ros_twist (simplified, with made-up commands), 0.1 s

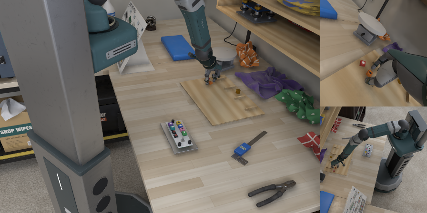R 699 -67 24, 3 11 -99, 96 -29 0, 19, tips 15 23 124, 15 70 126, 6 44 74. Base. Camera -430 -616 761, 64 49 -59, 62 -79 2

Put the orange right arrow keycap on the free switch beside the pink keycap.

twist: {linear: {x: 0.000, y: 0.000, z: 0.000}, angular: {x: 0.00, y: 0.00, z: 0.00}}
gripper: {position: 0.018}
thumb: {thumb_x: -0.001, thumb_y: 0.031, thumb_z: 0.000}
index: {index_x: 0.001, index_y: -0.033, index_z: 0.000}
middle: {middle_x: 0.000, middle_y: 0.000, middle_z: 0.000}
cmd_vel: {linear: {x: 0.000, y: 0.000}, angular: {z: 0.00}}
